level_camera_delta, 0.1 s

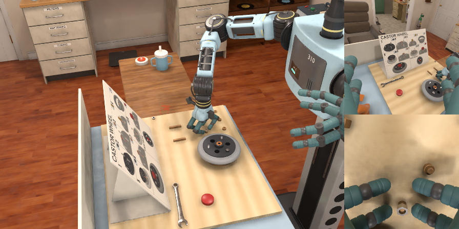R 84 930 1071, 0 100 1, 75 0 67, 22, tips 19 -19 109, 19 19 109, -19 19 109, -19 -19 109. L 267 497 606, -88 28 38, 37 -11 92, 112, tips 19 66 131, 19 -66 131, -19 -66 131, -19 66 131. Base. Camera 942, -3 62 79, 100 4 0

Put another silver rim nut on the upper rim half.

R500494500500500500501t500500500i500500500m500500500r500500500 L500500500500500500500 B500500500
